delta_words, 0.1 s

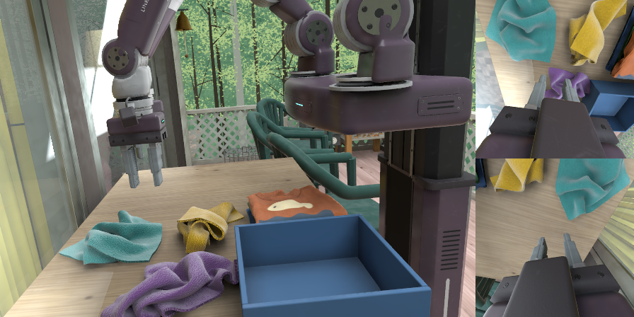R -237 201 883, 3 100 -2, -88 2 -48, 35. L -191 204 664, 2 100 0, 100 -2 -2, 35. Base. Camera 373, -2 26 97, 100 8 0

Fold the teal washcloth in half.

R left 17 down 12 near 10 tipnear 1 ccw 8 tipleft 2 L left 8 down 12 away 1 cw 2 tipleft 2 B500500500
